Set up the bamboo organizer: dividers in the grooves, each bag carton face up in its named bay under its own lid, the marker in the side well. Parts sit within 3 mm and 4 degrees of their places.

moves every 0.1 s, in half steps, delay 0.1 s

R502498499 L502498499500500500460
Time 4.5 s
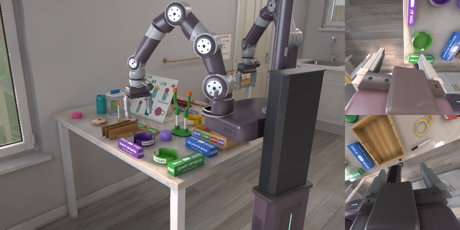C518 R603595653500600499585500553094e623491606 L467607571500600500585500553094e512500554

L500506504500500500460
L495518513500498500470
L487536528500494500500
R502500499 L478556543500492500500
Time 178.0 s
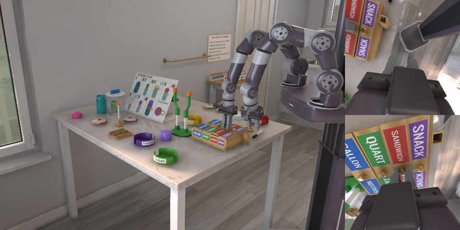C518 R581649642501600501570500429017e609528647 L606634603524591533580500440031e618518578

R502490499
hold
R503496501
hold
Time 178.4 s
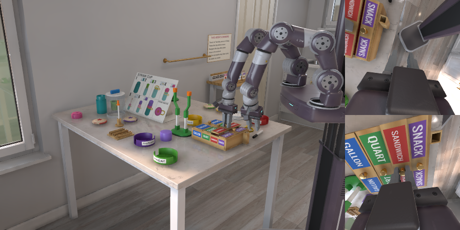C518 R581648642501600501570500429017e610527647 L606634603524591533580500440031e618518578

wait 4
R502500499
R502504499502498499500
R502508499
R502510499
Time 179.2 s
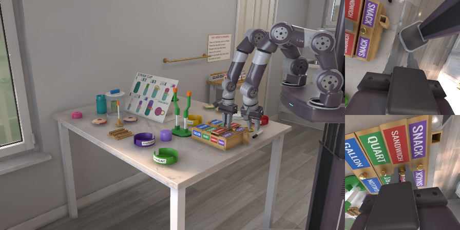C518 R581648642502600502571500429017e609528647 L606634603524591533580500440031e618518578

R502510499
R502508499
R503506501
R503502501
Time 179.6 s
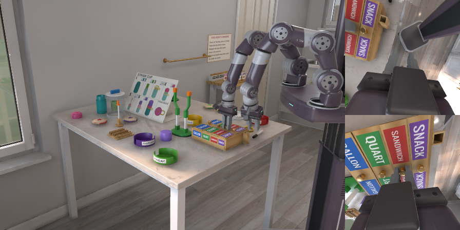C518 R581651642502600502571500429017e608530647 L606634603524591533580500440031e618518578

hold
hold
R503502501501500502517 L507502514
L513506532
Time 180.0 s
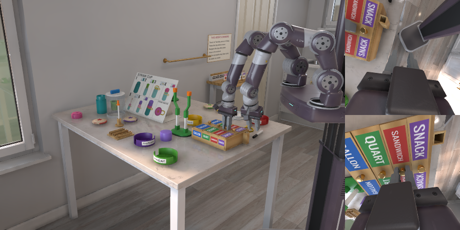C518 R581651642502600502571500429018e608530647 L606634603524591533580500440031e618518578

L520512557
R501494502 L529518579
R501484506 L535522592
R502470513 L535522598
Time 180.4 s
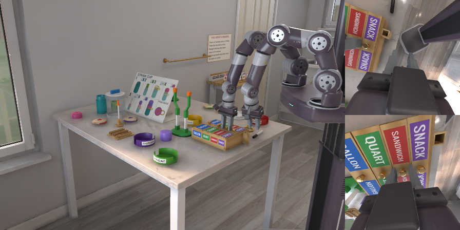C518 R581651642501600503571501429034e608530647 L610638617525592532580500440031e620521586

R502448523 L536522600
R505424533497500499500 L536522600
R504410540 L535522601
R503404543 L535522601
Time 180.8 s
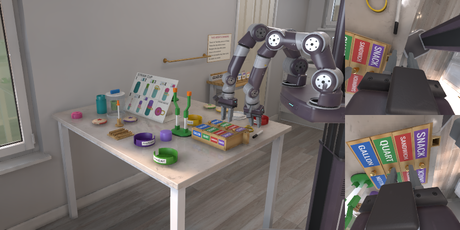C518 R581638648501600501571500429034e613522651 L617643639525592532580499440031e624527601

R504404542 L535524596
R503402543 L530528587
R504408542 L522532560
R503414539 L513534536
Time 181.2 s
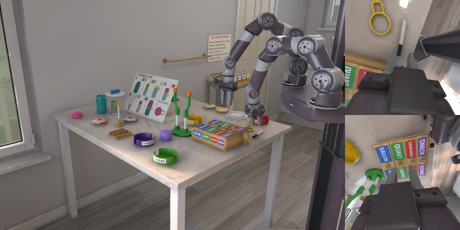C518 R581618658501600501571500429034e624508657 L624650659525592532580499440031e629534614

R503428530500500500500 L507526514
R503444521 L503516501
R503466512 L501506497
R503480505
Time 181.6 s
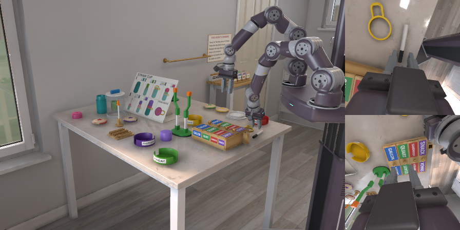C518 R581604664500600500571500429034e633500661 L625655662525591533580500440031e630541618

R501490502
hold
hold
hold
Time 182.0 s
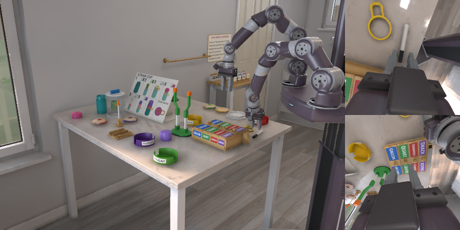C518 R581603665501600500571500429034e633500661 L625655662525591533580500440031e630541618

hold
hold
R503498496
hold
R503498496
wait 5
L501508497
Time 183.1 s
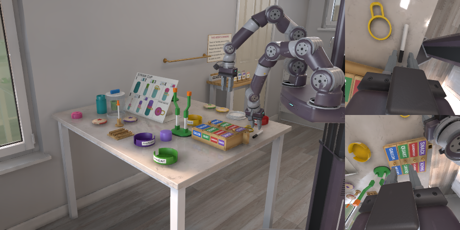C518 R581603664501600500571500429034e633500661 L625655662525591533580500440031e630541618

L503520496
L503532496500502500500
L504540498
L503538496
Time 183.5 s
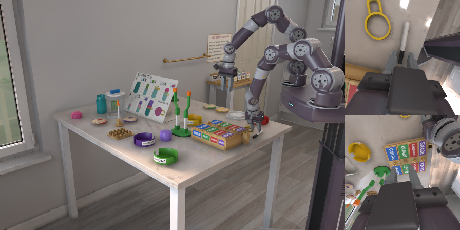C518 R581603664501600500571500429034e633500661 L625662662525591532579500439031e629547619

L503530496
Re502500499 L503520496e495516509
L502510499
hold
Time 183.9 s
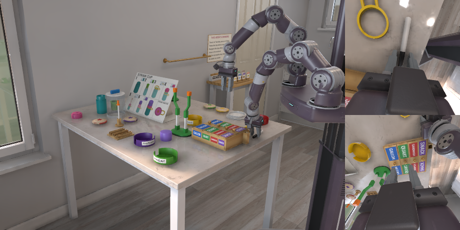C518 R581603664501600501571500429034e633500661 L625667662525591532579500439031e628551620

L502500499
L501498497501500502478
hold
L504498498500500500500
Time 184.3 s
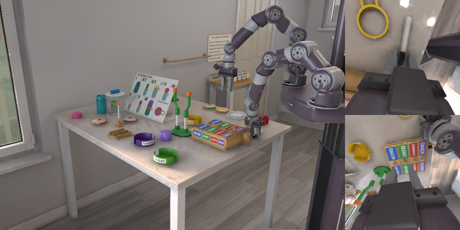C518 R581603664501600500571500429034e633500661 L625667662524591533579500439013e628551620

hold
hold
hold
L501484497
L501466497
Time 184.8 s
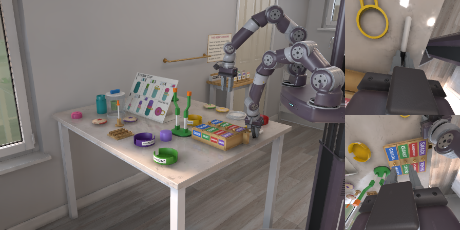C518 R581603664501600500571500429034e633500661 L625667662525591532579500439013e628550620

L501436497
L498416492499496498500
L494420478498488496500
L487438464497478495500
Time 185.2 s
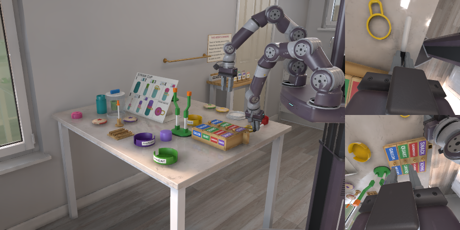C518 R581603664501600500571500429034e633500661 L625655661524591533580500440013e629540618

L482460453498472492500
L483478450498470490500
L481486451498470490500
L481490449498470490500
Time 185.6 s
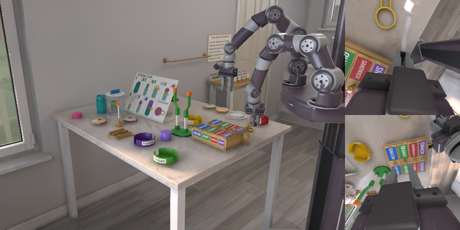C518 R581603664501600500571500429034e633500661 L621645653522590536590495457013e628531610

L481492449500470491500
L481490451500470491500
L483490450499470489500
L483490450499470489500
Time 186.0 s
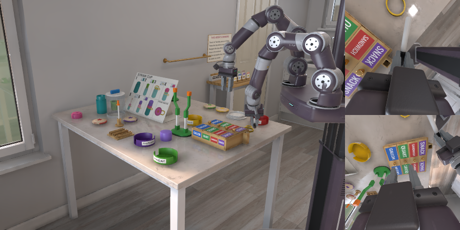C518 R581603664501600500571500429034e633500661 L616643642520589541597488479013e625528601

L481490451499470489500
L482490453499472489500
L483492450499470489500
L481490451499470489500
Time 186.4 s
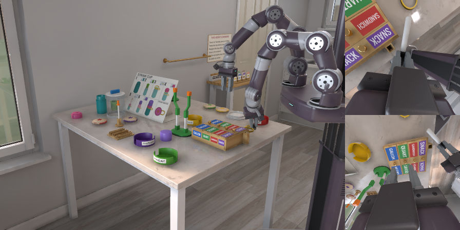C518 R581603664501600500571500429034e633500661 L612641631518587546598479501013e622526593

Re500502500 L481490451500472487500e475492465
L482490453500472487500
L482492453500472487500
R502498499500500500500 L480490454500472487500
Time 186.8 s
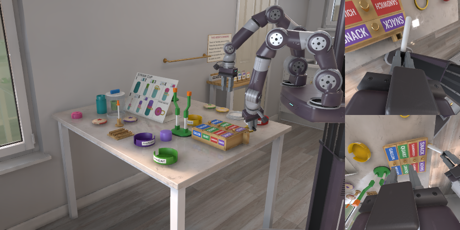C518 R581603664501600500571500429034e633500661 L608640621516585550593470522013e618524585

L482490453502472486500
L482490453502472486500
L482490453502474486500
L484492452502474486500
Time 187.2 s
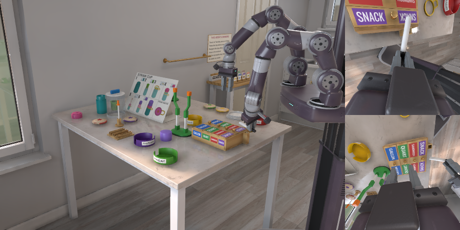C518 R581603664501600500571499429034e633500661 L604638611514583554582460540013e614523575

L482492453502474486500
L482490453502474486500
L482490453501474484500
L482490453501474484500
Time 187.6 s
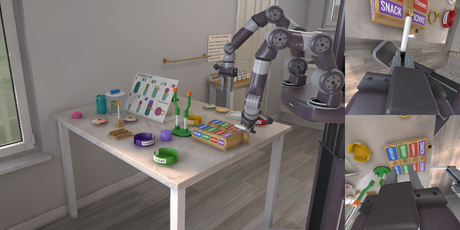C518 R581603664501600500571500429034e633500661 L600636600511580559568451554013e612523566

L481490456501474484500
L481492456501474484500
L483492459504476485500
L487492464503480488500
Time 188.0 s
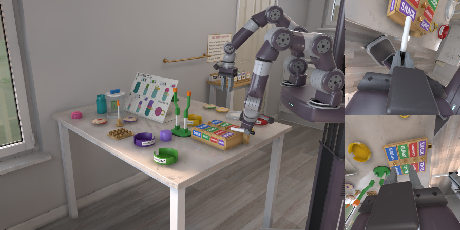C518 R581603664501600500571500429034e633500661 L595634590509578562549442565013e610523557

L492494475502486490500
L496496486
L497496495499498498500
L500498500500498500500
